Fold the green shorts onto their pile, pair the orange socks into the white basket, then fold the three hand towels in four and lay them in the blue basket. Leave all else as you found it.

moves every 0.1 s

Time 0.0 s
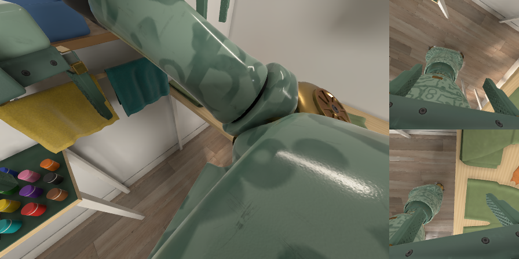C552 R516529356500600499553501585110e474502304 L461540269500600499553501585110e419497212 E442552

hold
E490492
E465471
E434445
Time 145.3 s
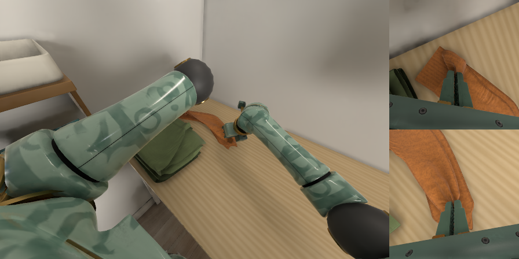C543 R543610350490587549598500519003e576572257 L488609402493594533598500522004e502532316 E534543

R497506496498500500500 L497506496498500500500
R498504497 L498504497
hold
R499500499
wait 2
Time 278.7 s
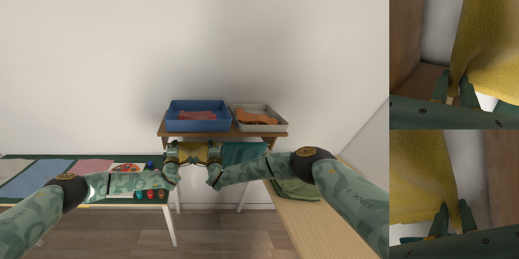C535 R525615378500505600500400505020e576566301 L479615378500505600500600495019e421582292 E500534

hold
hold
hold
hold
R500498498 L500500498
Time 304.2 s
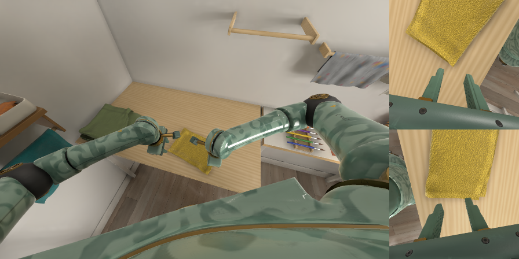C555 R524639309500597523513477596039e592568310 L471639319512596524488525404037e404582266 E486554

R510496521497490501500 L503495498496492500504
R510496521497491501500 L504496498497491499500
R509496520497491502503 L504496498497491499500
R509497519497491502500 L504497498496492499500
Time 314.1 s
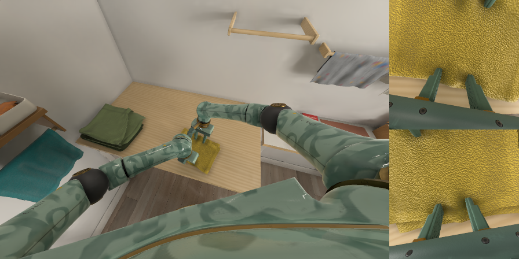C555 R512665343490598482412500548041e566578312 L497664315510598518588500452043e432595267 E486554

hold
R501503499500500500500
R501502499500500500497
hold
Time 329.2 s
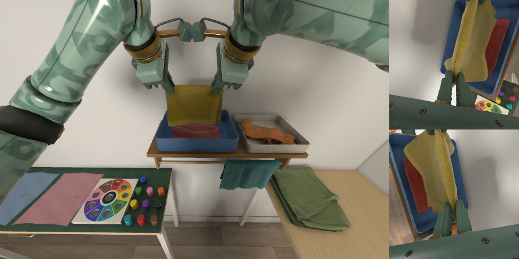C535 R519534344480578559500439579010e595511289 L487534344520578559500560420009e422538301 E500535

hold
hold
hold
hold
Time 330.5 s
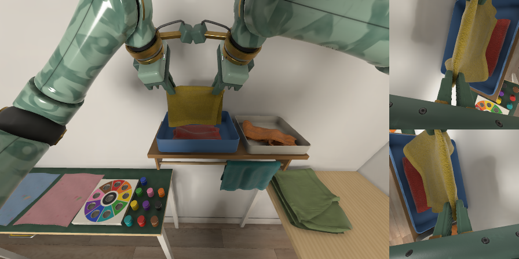C535 R519534345480578560500439579010e595511289 L487534345520578559500560420009e423538302 E500534

R501500512502500500500 L501501512502500500500
R502500515502500500500 L501501515503500500500
R502501519503500500500 L501502519503500500500
R502503522504501500500 L501504522503500500500
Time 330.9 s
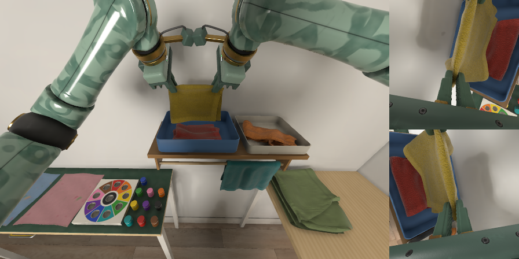C535 R520535352480576562500436577010e594514291 L488535353520576562499563422009e426542303 E500534

R502504524504501500500 L502505524504500500500e518519504
R501505524504500500500 L501506525505500500500
R501506524504500500500 L500508525504500500500
R501507524504500500500 L500509524504500501500
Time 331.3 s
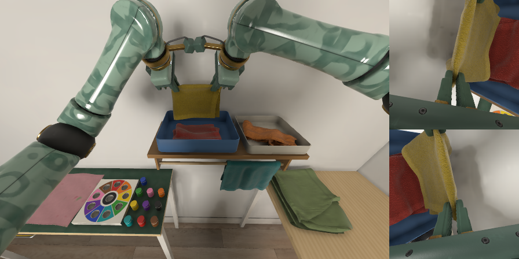C535 R520538363481572566501433574010e591518294 L488538364521573565499567426009e433550304 E500534

R501508523 L500509522
R501510521503500500500 L500510520503499500500
R500510517 L500510517
R500508513 L500509514502500500500
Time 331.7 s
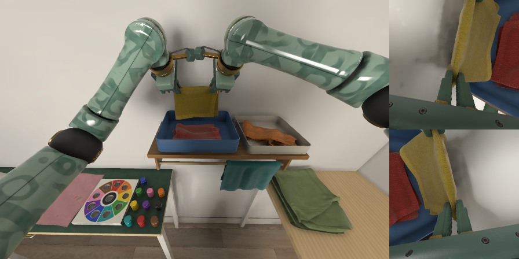C535 R520542372480571568501431572010e589523297 L488542372520571568499569428009e436554304 E500534

R500506510501501500500 L500506510502500500500
R500505506 L499504506
R500503503501500499500 L499502503
hold
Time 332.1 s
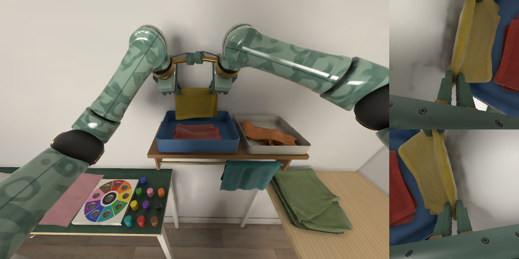C535 R520544374481570569501430571010e588525298 L488544375520570569499570429009e436555304 E500534

hold
hold
hold
R501499499
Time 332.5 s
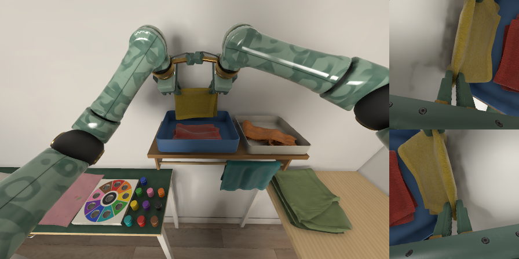C535 R520544374481570569501430571010e588525298 L488544375520570569499570429009e436555304 E500534

R501498499
R501498499 L500499499
R501499499
hold
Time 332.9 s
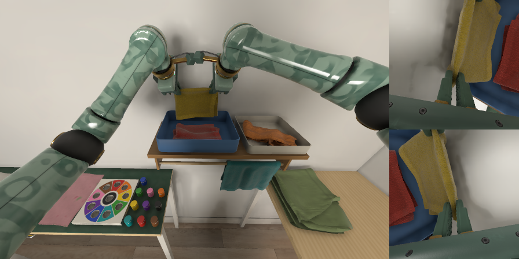C535 R520544374481570569501430571010e588525298 L488544375520570569499570429009e436555304 E500534

hold
hold
hold
hold
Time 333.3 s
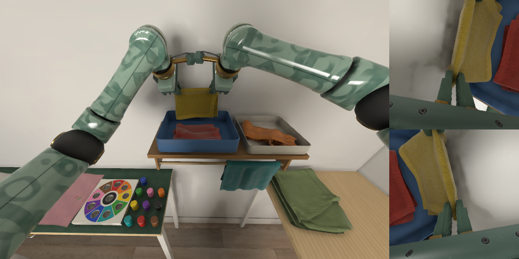C535 R520544374481570569501430571010e588525298 L488544375520570569499570429009e436555304 E500534

hold
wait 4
R500501499 L500502499
R500504499 L500504499
R501507499 L499506499
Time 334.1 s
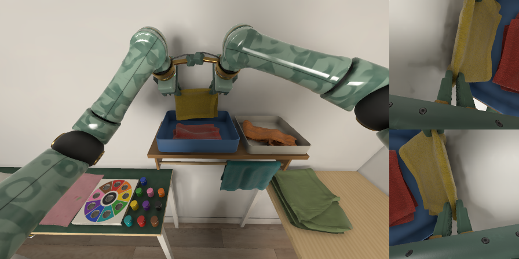C535 R520545374481570569501430571010e588525298 L488545375520570569499570429009e436556304 E500534

R501508499 L499508499
R500509499 L500510499
R500509498500500500500 L500510499
R501509494499500500500 L500509494499500500500
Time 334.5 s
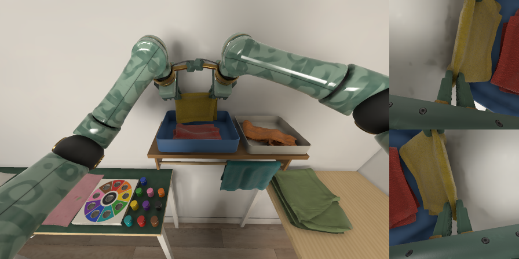C535 R520549374481570569501430571010e589527298 L488549375520570569500570429009e435559303 E500534

R501509489498500500500 L500508489498500500500
R500507486497500500500 L499508486497500500500
R500506485496500500500 L499506484497500500500e498507498
R500505484496500500500 L499505484496500500500
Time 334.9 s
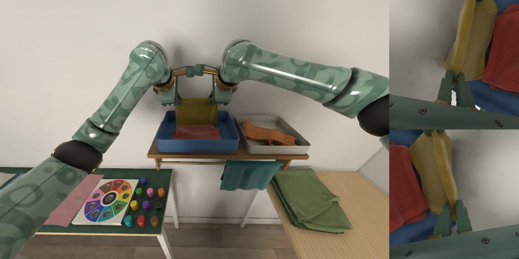C535 R520553369481573566501433574010e591528297 L488553369521572566500568426009e433562302 E500534

R501505484496500500500 L500504484495500501500
R501504484495500500500 L500504484495500501500
R500504484495500500500 L500503485495500500500
R500505485495500500500 L499504485495500500500
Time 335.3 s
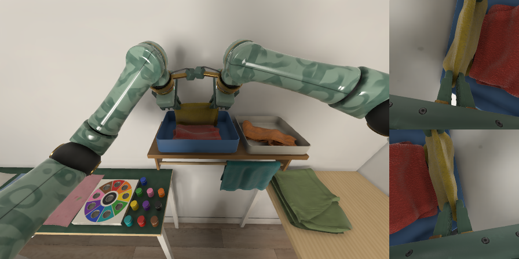C535 R520555362481576561501438578010e593527296 L488555363521577561499562422009e432562302 E500534

R500506486495500499500 L499505486495499500500
R500506486495500499500 L499506487495499500500
R500506486494500500500 L500506487494500500500
R501506488494500500500 L500506487494500500500
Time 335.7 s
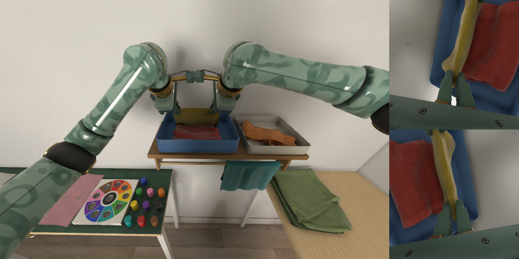C535 R520557357481580556501443582010e594526296 L488558358520580556500557418009e429561302 E500534

R501506488495500500500 L499506488495500500500
R500506489495500500500 L499506489495500500500
R500507490495500500500 L499506490494500500500
R500507491495500500500 L500506491494500501500
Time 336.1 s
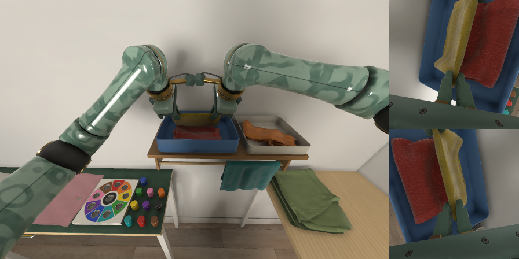C535 R520561352481585549501450587010e595526295 L488561352521585548500550413008e427560302 E500534

R500507491494500500500 L500507491495500501500
R501507491494500500500 L500507491495500500500
R500507491495500500500 L499507492495500500500
R500507492495500500500 L499506492495500500500
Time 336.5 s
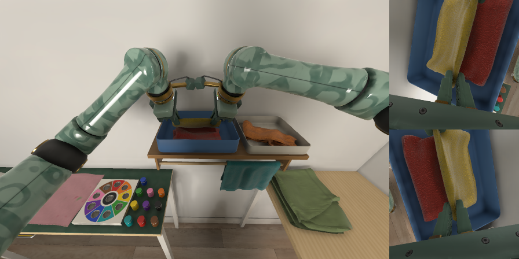C535 R520564348480589542501457590010e595527295 L488564349520589542499543410008e425559301 E500534

R500507493495500499500 L500506493495500500500e499501500
R500507493495500499500 L500507493494500500500e500502500
R501507494495500500500 L500507494494500500500
R501506494494500500500 L499506494495500500500
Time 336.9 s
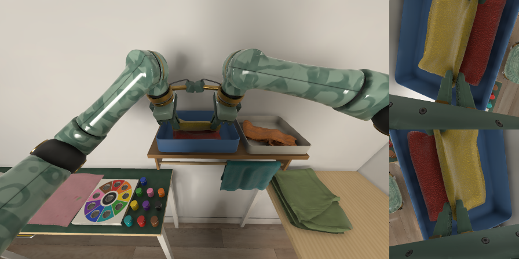C535 R520567345481591535501464593010e595527295 L488567346520592535499535406008e425559301 E500534

R500506494494500500500 L499506494495500500500
R500506495495500500500 L500506495495500500500
R500506496496500500500 L500506496495500500500
R501506496496500500500 L500505496496500500500
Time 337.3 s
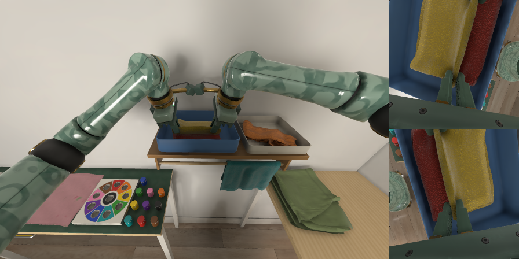C535 R520570343480594528501471596010e594528296 L488570344520594528499528404008e424559301 E500534

R501504497497500500500 L500503497497500500500
R501503498498500500500 L500502498498500500500
R500502498498500499500 L500502498498500500500
hold
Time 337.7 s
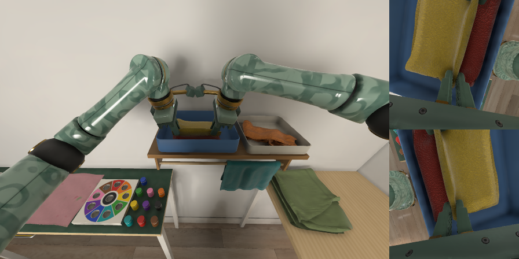C535 R520571343480595525501475597010e594529296 L488572343520595524499525403008e424559301 E500534

hold
hold
hold
R501499499500500500512 L499499500500500500514
hold
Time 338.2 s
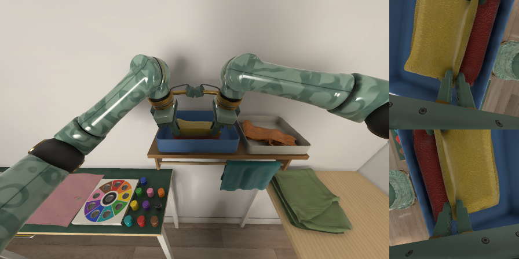C535 R520571343481595524501475597013e594528296 L488572343521595524499525403012e424559301 E500534

L500500499
hold
R500500500
hold
hold
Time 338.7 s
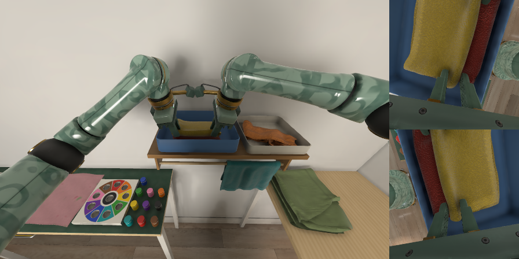C535 R520571343481595524501475597022e594528296 L488572343520595524499525403022e424559301 E500534

hold
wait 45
R500499498498500500500 L500499499498500500500
R500499498497500500500 L500499498497500500500
R499499498497500500500 L500499497496500500500
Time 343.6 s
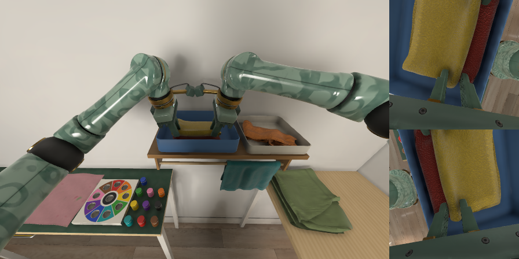C535 R520571342481596521501478598022e594528296 L488571343520596521499522402022e424558301 E500534

R500499496495500501500 L499499496495500500500
R500497495495500500500 L500497495495501500500
R500493494496500500500 L500492494496500500500
R500489493 L500488493498500500500
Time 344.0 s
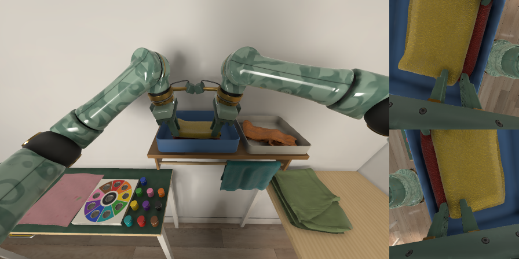C535 R520569340480597515501485599022e593527296 L488569340520597515499515401022e423554302 E500534

R500484493500500500500 L500484493501500500500
R500480493502500500503 L500480494502500500500
R501479494504500500503 L499479495504500500500
R502480496506500500500 L497480496506500500503
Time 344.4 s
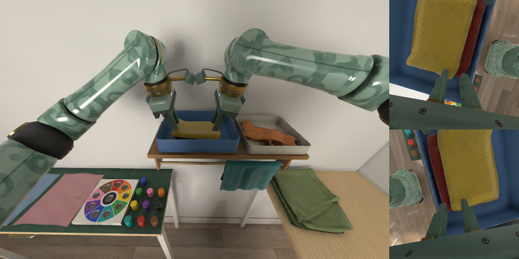C535 R521561338480596519501480598025e594522295 L488561338520596519499520402024e422548302 E500534

R503484497507500499500 L497483496507500500500e496493499
R503486497507501499500 L497486497507500501500e497496499
R503488497506501499500 L497488497506500501500
R503488497506500499500 L496489497506499501500
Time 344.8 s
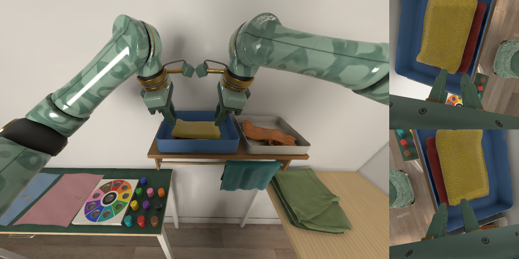C535 R522556337482594529501471596025e596519292 L486556337519594529499529404025e420545301 E500534

R504489497506501498500 L496489497506499502500
R504490496507501498503 L497489497507499502500
R504491496507501498500 L496490497507499502500
R504490497506500498500 L496491497506499502503
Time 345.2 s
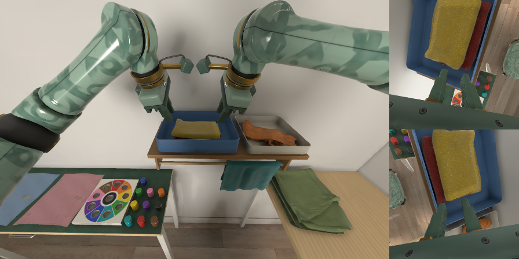C535 R524551336485591539501461592028e598516290 L484551336516591538500539408025e418542300 E500534

R504491497506500498500 L496491497506499501500
R504492497506501499500 L496492497506500501500
R504493497506501499500 L495493497506500502500
R504494497506501498500 L495494497507499502500
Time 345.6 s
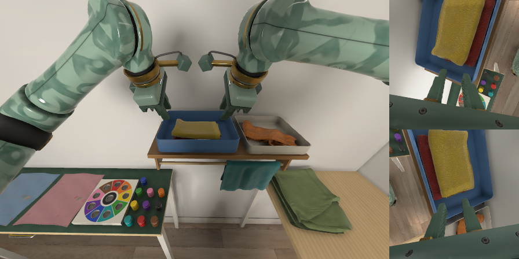C535 R525548335487587547501453588028e600514288 L482548335514587547499547412028e416540299 E500534

R505495497506501498500 L495495498506499502500
R504496498506501498503 L496496498505499501500
R504497498505500499500 L497497498505499501500
R503498498504500499500 L497498498504500501500
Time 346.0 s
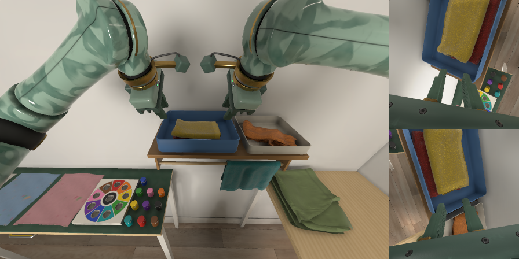C535 R527547334490583554501446584031e601513286 L481547334511583554499554416028e414539299 E500534

R503499498 L497498499503500501500
R502499499502500499500 L498499499
hold
hold
hold
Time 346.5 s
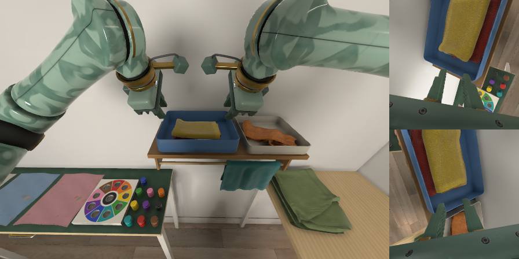C535 R528546334491582556500443582031e602512286 L480547334511582556499556417028e413539298 E500534

L500499500501500500500 B499498500
B494494500
B488488499
B481481498
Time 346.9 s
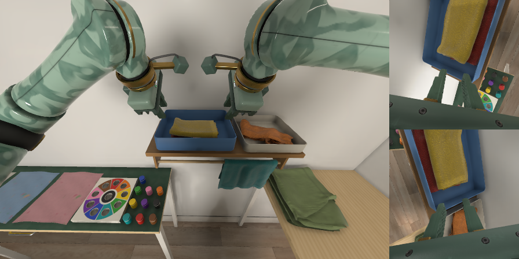C535 R528547334491582556500444583031e602512286 L480547334511582556499557418028e412539298 E500534

B476475498
L502499497 B472471498
B470469498
B469467498
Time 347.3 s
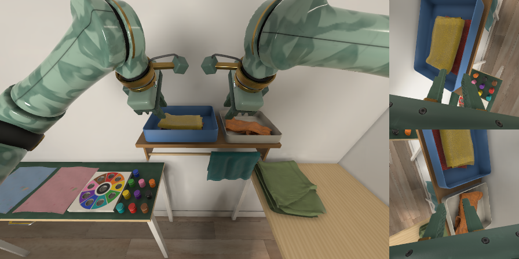C535 R528546334491582556500443582031e600512287 L480547334511582556499557418028e411539300 E500534

B469468498
R500500499 B470469498
B474473498
B478477498
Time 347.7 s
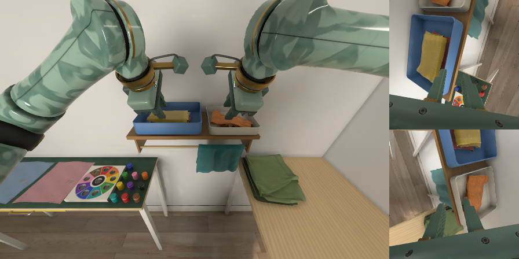C534 R528546334490582557501443582031e600512288 L480547334511582556499557418028e411539300 E500534

B483483498
B489489499
hold
hold
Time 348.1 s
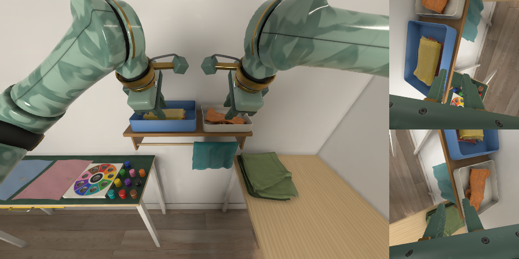C534 R528546334490582557501443582031e602512286 L480547334511582556499557418028e412539299 E500534

hold
hold
hold
hold
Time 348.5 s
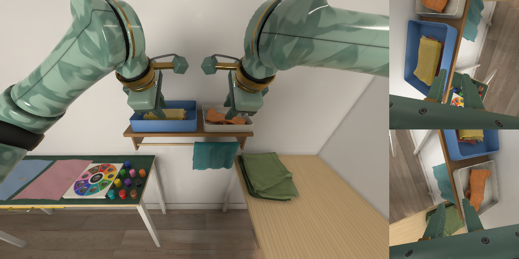C535 R528546334491582556500443582031e602512286 L480547334511582556499557418028e412539298 E500534

hold
hold
hold
hold
